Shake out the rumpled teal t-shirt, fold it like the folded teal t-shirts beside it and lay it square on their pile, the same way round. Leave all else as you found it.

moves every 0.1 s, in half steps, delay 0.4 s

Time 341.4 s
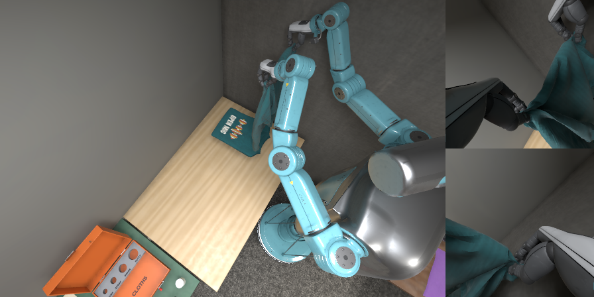C565 R573670455494600506431491572000t515528624i521543623m504544624e626678402 L540667402493599508559511420000t516465624i522450625m504454625e549661318

R521504487500500500500 L521506485500502500500e488510495
R521506487 L521506487500504500500e488510493
R523504487502500500500 L521506487502504500500e486506495
R521506487 L521506485e486506493
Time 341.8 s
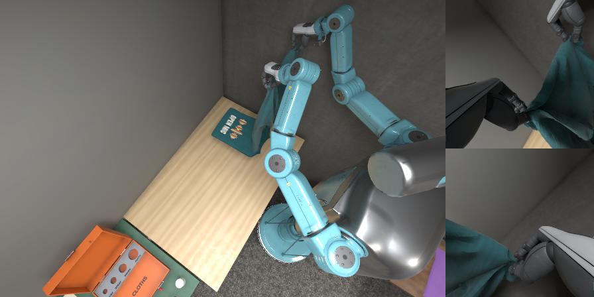C565 R577671452493600507431491572000t515528624i521543623m504544624e628682403 L544668400493599510557512419000t516465624i522450625m504454625e546664317

R519502487 L519504487500502500500e490504494
R512504493 L512506493500502500500e494500498
hold
R500498500
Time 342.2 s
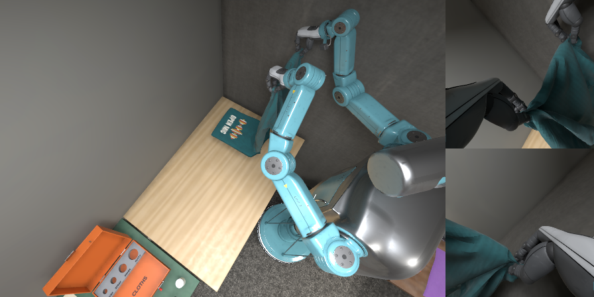C565 R582672449493599508431490572000t515528624i521543623m504544624e631686403 L549670397493599511555513418000t516465624i522450625m504454625e543666315

hold
L500498498
hold
hold
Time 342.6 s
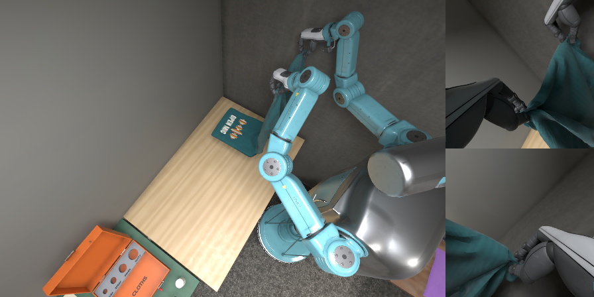C565 R584673448493599508431489572000t515528624i521543623m504544624e632688403 L552671395493599511554514417000t516465624i522450625m504454625e541666315

R508502494 L508502494
R516502491 L516504491500502500500e494504496
R514502493 L512504493e494502496
Le496496498
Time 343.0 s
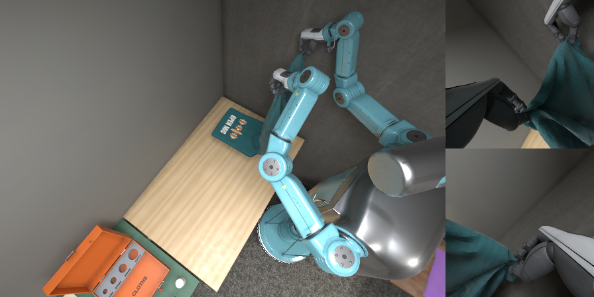C565 R584673448493599508431490572000t515528624i521543623m504544624e632688403 L552671395493599511554513417000t516465624i522450625m504454625e541666315

L500500500500500500500
hold
hold
hold
